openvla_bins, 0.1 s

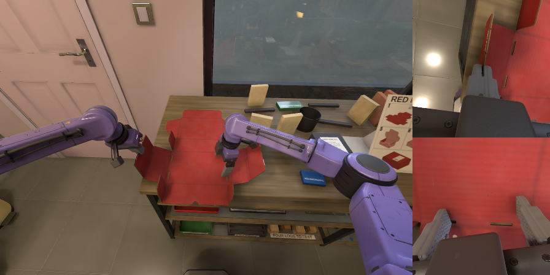R 65 107 719, -17 70 70, -19 -72 67, 94. L -245 46 643, 17 41 90, 99 -9 -14, 2. Base. Head 0 47. Camera 1395, 0 -68 -73

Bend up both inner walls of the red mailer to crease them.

128 128 128 128 128 128 255 126 125 124 128 128 128 113 128 128 128 128 128
